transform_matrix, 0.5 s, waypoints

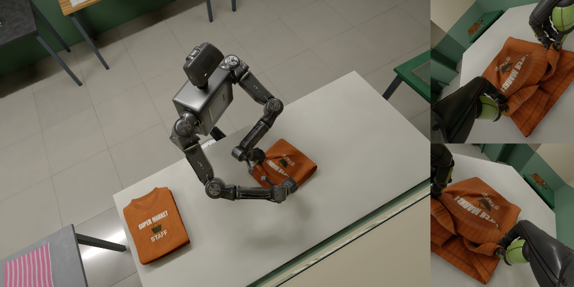R 567 -123 57, -1 -1 -100, 21 98 -1, 0, tips 15 39 124, 20 53 126, 4 55 125, -12 48 122, -28 50 109. L 376 -68 59, 0 -1 -100, -57 -82 1, 0, tips 16 -39 125, 21 -54 127, 4 -54 125, -13 -48 122, -28 -49 110. Base. Camera 621 -599 1479, -33 32 -89, 84 54 -12
right matrix: -0.977 0.212 -0.013 0.567 0.212 0.977 -0.010 -0.123 0.011 -0.012 -1.000 0.057; gripper: 0.000; thumb: 0.015 0.039 0.124; index: 0.020 0.053 0.126; middle: 0.004 0.055 0.125; ring: -0.012 0.048 0.122; little: -0.028 0.050 0.109
left matrix: 0.823 -0.568 0.005 0.376 -0.568 -0.823 -0.012 -0.068 0.011 0.007 -1.000 0.059; gripper: 0.000; thumb: 0.016 -0.039 0.125; index: 0.021 -0.054 0.127; middle: 0.004 -0.054 0.125; ring: -0.013 -0.048 0.122; little: -0.028 -0.049 0.110
base: 0.000 0.000 0.000

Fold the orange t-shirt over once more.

right matrix: -0.977 0.214 -0.005 0.565 0.214 0.977 -0.019 -0.130 0.000 -0.020 -1.000 0.058; gripper: 0.044; thumb: 0.015 0.017 0.124; index: 0.022 0.075 0.125; middle: 0.004 0.076 0.125; ring: -0.013 0.076 0.122; little: -0.029 0.077 0.109
left matrix: 0.823 -0.568 0.004 0.374 -0.568 -0.823 -0.013 -0.075 0.011 0.008 -1.000 0.059; gripper: 0.044; thumb: 0.015 -0.018 0.124; index: 0.021 -0.075 0.125; middle: 0.004 -0.076 0.125; ring: -0.012 -0.076 0.121; little: -0.029 -0.075 0.110
